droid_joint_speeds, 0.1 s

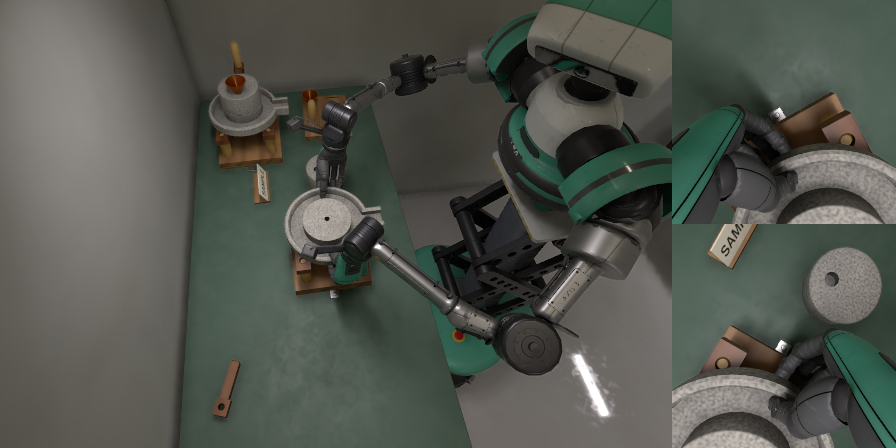R joints 61 33 -54 97 58 -97 144, 541 -88 151, 17 66 -73, 2 -75 -66, 14, tips 16 39 123, 22 68 125, 4 67 125, -12 66 122, -27 64 110. L joints 60 40 -57 97 66 -85 144, 541 95 136, 18 -76 -63, -1 -64 77, 14, tips 15 -41 123, 20 -70 125, 4 -69 125, -13 -68 121, -27 -66 109. Torso joints 258. Base. Camera 595 563 976, -8 -55 -83, -99 14 0

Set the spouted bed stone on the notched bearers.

[0.01, -0.05, -0.02, -0.05, -0.02, 0.01, 0.00, 1.00, 0.000, 0.000, 0.000, 0.000, 0.000, 0.000, 0.000, 0.000, 0.000, 0.000, 0.000, 0.000, 0.000, 0.000, 0.000, -0.01, 0.02, 0.01, -0.02, 0.01, 0.01, -0.04, 1.00, 0.000, 0.000, 0.000, 0.000, 0.000, 0.000, 0.000, 0.000, 0.000, 0.000, 0.000, 0.000, 0.000, 0.000, 0.000, 0.000, 0.000, 0.000, 0.00]
